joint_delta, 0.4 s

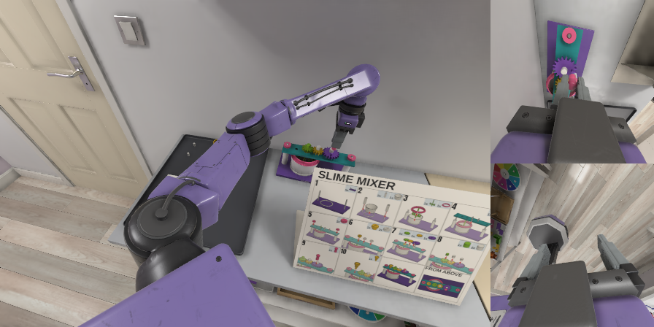R joints 170 -19 -34 129 44 -65 -31, 348 -376 240, 0 0 -100, 0 -100 0, 94. L joints 83 39 114 53 -61 -128 7, 641 369 181, 0 0 -100, -76 -65 0, 17. Torso joints 691. Base. Head 58 46. Camera 93 68 648, 37 59 -72, 85 -53 0

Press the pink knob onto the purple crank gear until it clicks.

L488505496510484522493483 B500500500 E499500
